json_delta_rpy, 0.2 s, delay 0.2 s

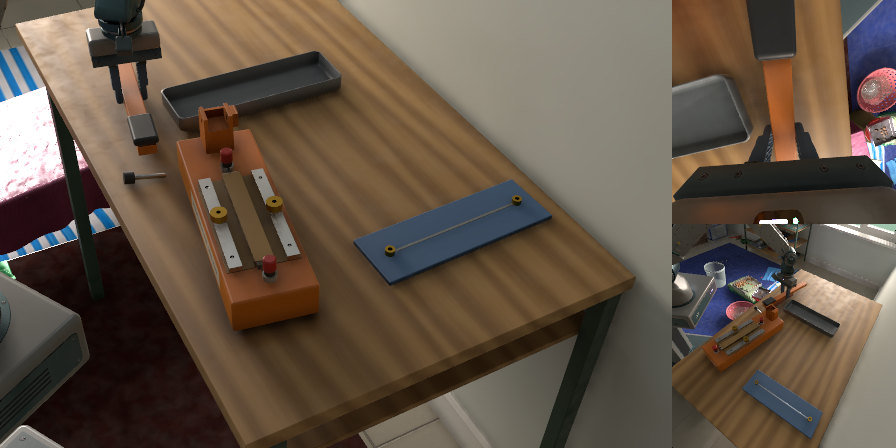R 591 162 40, 1 0 -100, -77 64 0, 30. Base. Camera -326 -757 909, 64 36 -68, 52 -86 4

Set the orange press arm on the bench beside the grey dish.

{"arm": {"position": {"x": 1.0, "y": 0.2, "z": -0.3}, "grip": 0.43}}
